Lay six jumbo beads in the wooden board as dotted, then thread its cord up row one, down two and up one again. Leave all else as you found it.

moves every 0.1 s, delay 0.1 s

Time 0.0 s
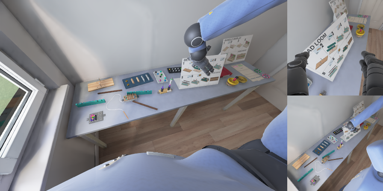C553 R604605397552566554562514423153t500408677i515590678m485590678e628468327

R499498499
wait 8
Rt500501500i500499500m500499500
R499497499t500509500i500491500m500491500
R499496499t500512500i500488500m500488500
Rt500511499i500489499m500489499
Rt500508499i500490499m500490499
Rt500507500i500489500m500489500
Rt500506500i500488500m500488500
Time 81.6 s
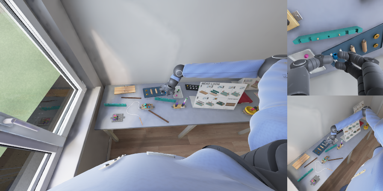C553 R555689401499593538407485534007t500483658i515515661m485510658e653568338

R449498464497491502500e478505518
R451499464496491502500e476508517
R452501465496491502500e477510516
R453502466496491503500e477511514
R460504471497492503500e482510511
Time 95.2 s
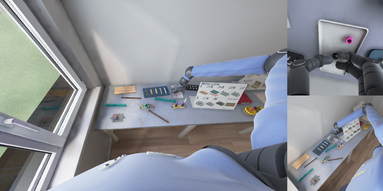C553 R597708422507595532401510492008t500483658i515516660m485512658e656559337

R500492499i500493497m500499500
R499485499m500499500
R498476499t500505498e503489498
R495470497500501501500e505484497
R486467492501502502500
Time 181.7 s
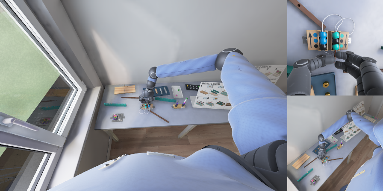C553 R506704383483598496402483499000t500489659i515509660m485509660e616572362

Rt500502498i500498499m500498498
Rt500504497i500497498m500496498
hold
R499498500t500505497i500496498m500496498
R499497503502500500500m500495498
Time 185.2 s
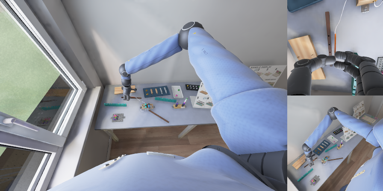C553 R463695390492599512489511401000t500490659i515508660m485508660e561548376

R516523473491492493500
R510524484494495495500e489516500
R503522494e491515499
R500517499e496512499
R499509499
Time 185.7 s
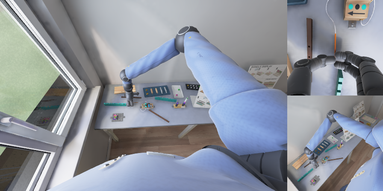C553 R471706379500600500502500400000t500490659i515508660m485508660e557554376

R500507498
hold
hold
R499498499
Rt500502499
Rt500501500i500499500m500499500
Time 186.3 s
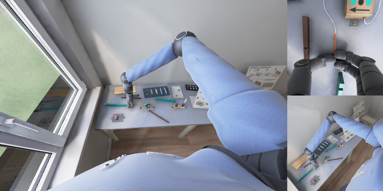C553 R470711379500600500501500400000t500490659i515508660m485508660e556558376

Rt500499500i500501500m500501500
Rt500498500i500502500m500502500
Rt500496500i500504500m500504500
Rt500491500i500509500m500509500
Rt500493500
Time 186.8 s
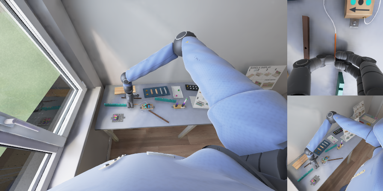C553 R470711379500600500501500400001t500487659i515511660m485510660e556558376

hold
hold
hold
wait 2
R499493499t500496500i500503500m500504500
R500486499t500495500i500505500m500505500
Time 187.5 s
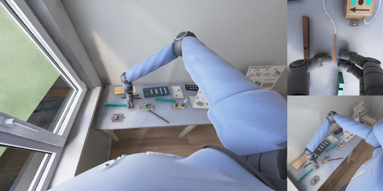C553 R470711379500600500501500400014t500481659i515517660m485517660e556558376

R503478500502500501500i500504500
R509473500504501502500
R521468500507502504500
R533467502511502506500e550473497
R544472503512503506500
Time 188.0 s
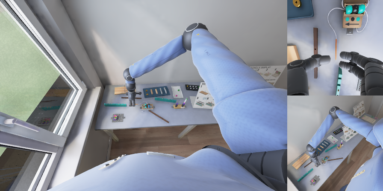C553 R477698380496600508499508400023t500476659i515522660m485522661e566550376

R550479503511503504500
R554487504509503502500e557490489
R556495505507503501500e555494487
R557498505505504500500e554498485
R557499506503504500500e555498482
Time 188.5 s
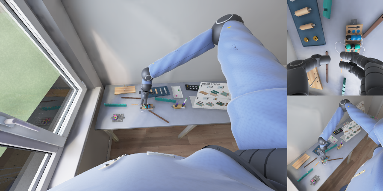C553 R505690383491596526493525404023t500476659i515522660m485522661e596541371

R556499506501503499500e548496482
R556499506498503497500e545495481
R556498506495504497500e550505477
R555498507493504497500e558521471
R556499507490503497500e555526470
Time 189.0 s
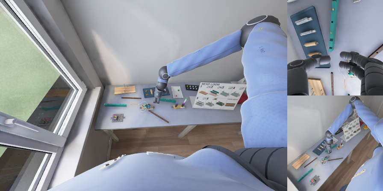C553 R535690387495597523487523403023t500476659i515522660m485522661e623539361

R553499507487503497500e543524474
R544500506486503497500e525515484
R534503505487502498500e511507492
R519507503492501499500
R507509501497501499500
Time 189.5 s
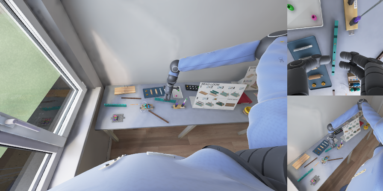C553 R559692390499600502483501401023t500476659i515522660m485522661e642548349

R501505499
R499501499500500499500
hold
hold
hold
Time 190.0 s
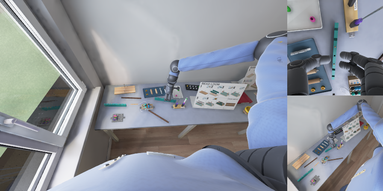C553 R560694390500600500483500401023t500476659i515522660m485522661e642549349

R500505499
R500513499
R499520499
R499523499
R499521499
R499515499
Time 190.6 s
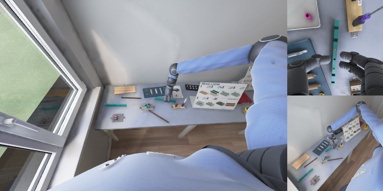C553 R560702390500600500483500401023t500476659i515522660m485522661e640554351

R499507499
hold
hold
hold
Rt500506500i500495500m500494500
hold
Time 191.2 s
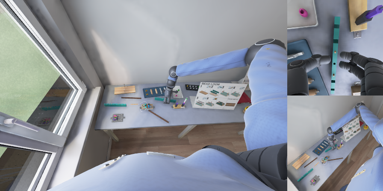C553 R560706390500600500483500401023t500476659i515522660m485522661e639557351

Rt500506500i500495500
Rt500504500i500495500m500494500
Ri500495500m500494500
Rt500498500i500495500
Rt500500499i500499499m500499499
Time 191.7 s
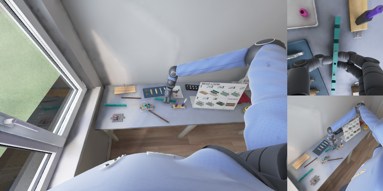C553 R560706390500600500483500401009t500483659i515515661m485514661e639557351

Rt500503498i500499499m500498498
Rt500506496i500498497m500497497
Rt500506496i500496497m500496497
Rt500506497i500495498m500495498
hold
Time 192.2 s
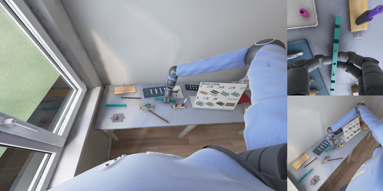C553 R560706390500600500483500401008t500483658i515514659m485513660e639557351

hold
R498495498e499496501
R495492497
R487493493
R480497488
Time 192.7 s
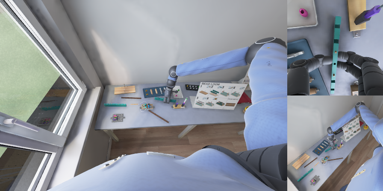C553 R559705390500600500483500401008t500484658i515513660m485513660e639555351

R476498485
R475498485
R475498485
R476499485
R480499487e488503507
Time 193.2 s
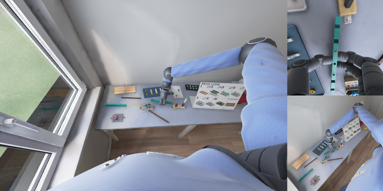C553 R547704383500600500483500401008t500484658i515513660m485513660e633557355

R484499490e490501506
R488500493
R490501493
R494502496
R497503498
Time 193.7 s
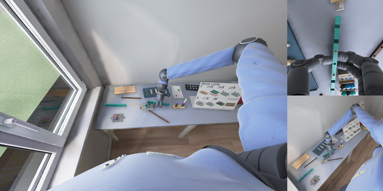C553 R539705378500600500483500401008t500484658i515513660m485513660e628558358

R499502499
hold
hold
Rt500504499i500497498m500496498
Rt500501499i500499499m500499499
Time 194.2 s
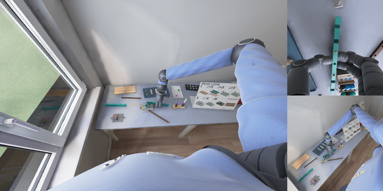C553 R539706378500600500483500401008t500484658i515513660m485513660e627560359

Rt500499500i500501500m500501500
Rt500498500i500502500m500502500
Rt500497500i500503500m500503500
Rt500496500i500504500m500504500
Rt500492500i500508500m500509500
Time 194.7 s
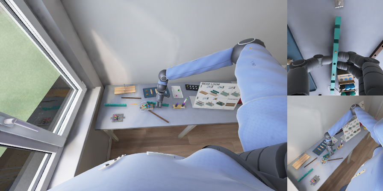C553 R539706378500600500483500401012t500481658i515516660m485515660e627560359

Rt500494500
Rt500497500
hold
hold
hold
hold
